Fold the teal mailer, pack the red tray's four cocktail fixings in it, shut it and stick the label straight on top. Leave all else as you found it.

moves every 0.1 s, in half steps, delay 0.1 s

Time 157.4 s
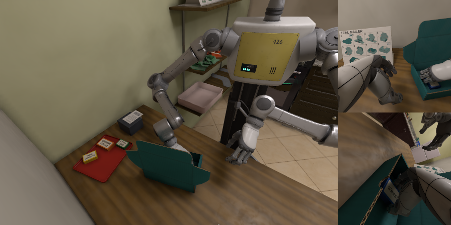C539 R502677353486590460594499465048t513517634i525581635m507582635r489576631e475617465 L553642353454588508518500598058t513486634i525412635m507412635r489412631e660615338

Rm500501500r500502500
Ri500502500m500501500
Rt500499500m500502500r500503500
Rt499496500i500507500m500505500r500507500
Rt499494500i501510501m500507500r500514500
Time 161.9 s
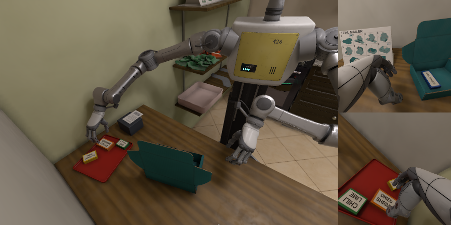C539 R394663401500600500453500412063t512511634i525591636m507590635r489591632e463591486 L553642353454588508518500598058t513486634i525412635m507412635r489412631e661615338

R499570496
R501556498499498502500
R504542501
R504528501
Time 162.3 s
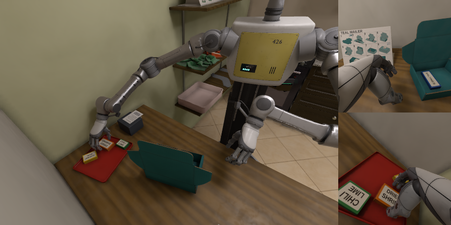C539 R393676401500600500454500411063t512511634i525591636m507590635r489592632e465598481 L553642353454588508518500598058t513486634i525412635m507412635r489412631e661615338

hold
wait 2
R503496503
Rt501503500i500497500m500497500r500497500
Rt501504500i500495500m500495500r500495500
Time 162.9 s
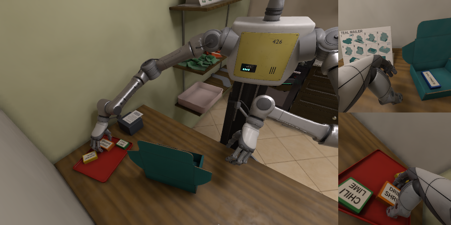C539 R393678401500600500453500411063t512511634i525590636m507590635r489592632e466600480 L553642353454588508518500598058t513486634i525412635m507412635r489412631e661615338

Rt501505500i500495500
Rt501504500i500495500m500495500r500495500
Rt501504500i500495500m500495500r500495500
Rt500501500i500499500m500501500r500494500
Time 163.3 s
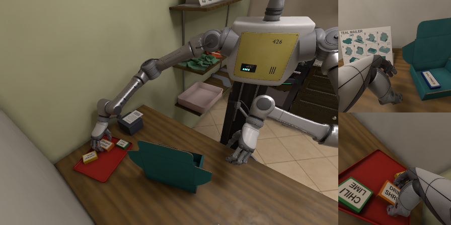C539 R393678401500600500453500411054t513515634i525585636m507585635r489585632e466600480 L553642353454588508518500598058t513486634i525412635m507412635r489412631e661615338

Rt500505500i500498500m500501500
Rt501510499i500496499m500499500r500498499
Rt501513498i500495499m500497499
Rt501512498
